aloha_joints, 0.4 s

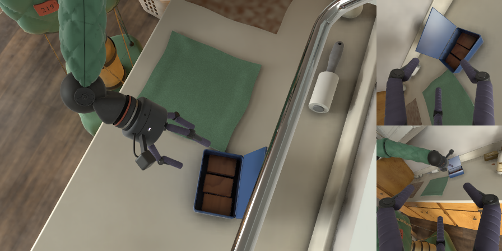R joints 35 19 20 96 62 77 32, 516 -247 296, 35 92 -18, 93 -34 10, 102. L joints -12 47 35 53 91 -63 88, 743 180 162, 50 64 -58, 50 -77 -41, 90. Torso joints 328. Camera 916 115 802, -32 11 -94, 36 93 -2
[-0.215, 0.827, 0.602, 0.922, 1.581, -1.093, 1.538, 0.88, 0.608, 0.332, 0.344, 1.670, 1.077, 1.347, 0.555, 1.00, 0.328]

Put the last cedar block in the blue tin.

done
